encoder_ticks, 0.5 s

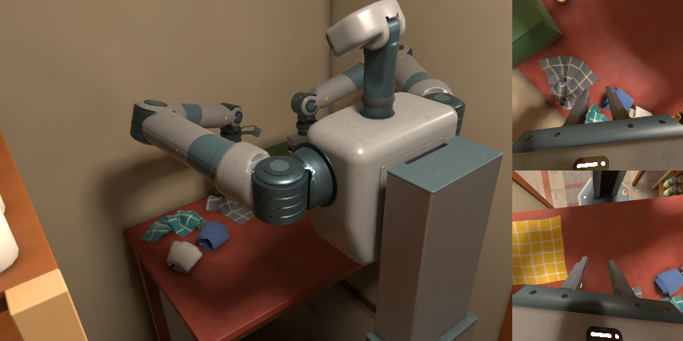R joints 93 41 -104 123 -85 77 -84, 450 -160 191, -17 5 -98, 27 96 0, 50. L joints 96 14 -111 88 -84 71 -45, 629 25 168, 0 0 -100, -90 44 0, 41. Torso joints 794. Base. Camera -520 660 980, 73 -46 -50, -56 -82 -7
3103,2512,864,3452,1080,2926,1094,50,3135,2211,782,3048,1096,2850,1541,41,794,0,0,2048

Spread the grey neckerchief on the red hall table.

3102,2512,864,3452,1080,2926,1094,50,3058,2174,752,2974,1049,2799,1387,33,794,0,0,2048
